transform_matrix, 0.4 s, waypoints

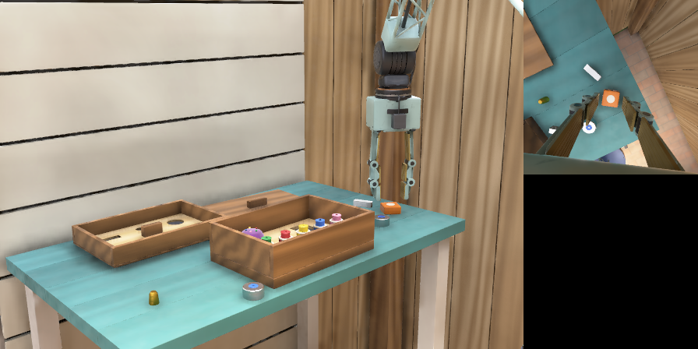R 120 -900 61, 0 0 -100, -100 -8 0, 60. Base. Camera 442 604 484, 1 -97 -24, -100 0 -2
matrix: 0.083 -0.997 -0.003 0.120 -0.997 -0.083 0.004 -0.900 -0.004 0.003 -1.000 0.061; gripper: 0.060
base: 0.000 0.000 0.000

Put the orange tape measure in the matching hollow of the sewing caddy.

matrix: 0.082 -0.997 -0.003 0.120 -0.997 -0.082 0.002 -0.900 -0.002 0.003 -1.000 0.036
